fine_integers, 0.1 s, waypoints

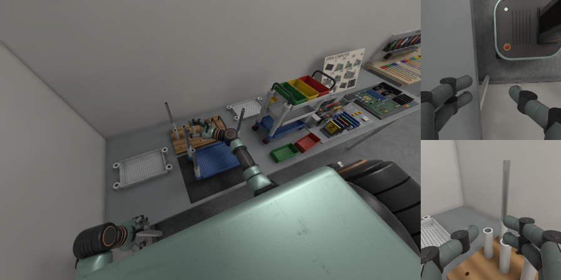R 615 -106 176, 71 69 -13, 70 -71 4, 30, tips 0 -24 146, 12 23 147, -12 23 146. L 236 219 63, 4 -16 -99, -99 10 -5, 46, tips 0 32 146, 12 -31 147, -12 -31 147. Base. Head -22 55. Camera 118 -27 755, 53 -22 -82, -37 -93 0
61520,-10551,17589,-18982,-8114,-16858,2962,0,-2376,14559,1152,2336,14700,-1152,2256,14629,23615,21875,6324,20405,-22733,2165,4570,0,3168,14573,1151,-3105,14657,-1152,-3120,14695,0,0,0,-3842,9600

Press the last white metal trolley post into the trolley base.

66543,-8480,16853,-18776,-8494,-16598,2884,0,-2356,14562,1152,2345,14695,-1151,2265,14624,23622,21860,6312,20367,-22682,2135,4602,0,3164,14578,1151,-3168,14645,-1152,-3145,14696,-77,21,0,-3715,9600
